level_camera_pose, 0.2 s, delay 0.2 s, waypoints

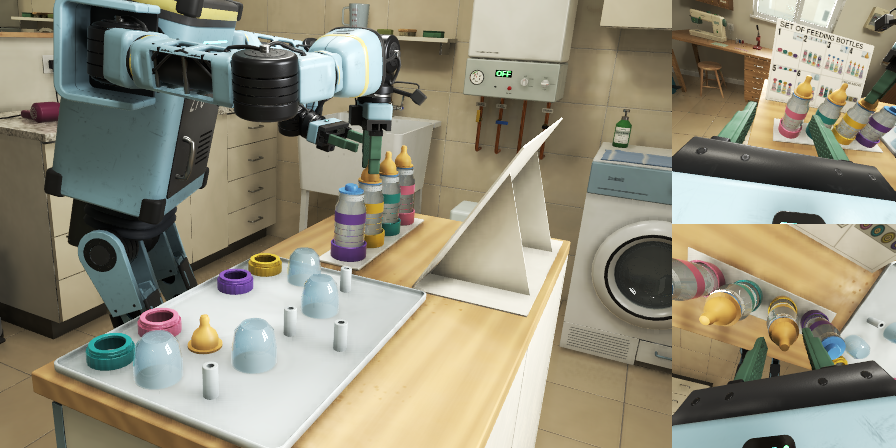R 79 247 1153, 1 100 -2, 15 -2 -99, 50. L 72 255 1417, 84 18 -51, -52 1 -85, 74. Base. Camera 416, 1 31 95, 100 -5 0
R520562538501600498515498401050 L518564604584518449448501415074 B500500500

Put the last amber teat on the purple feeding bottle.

R513552525501600498515498401053 L518564604584518449448500415074
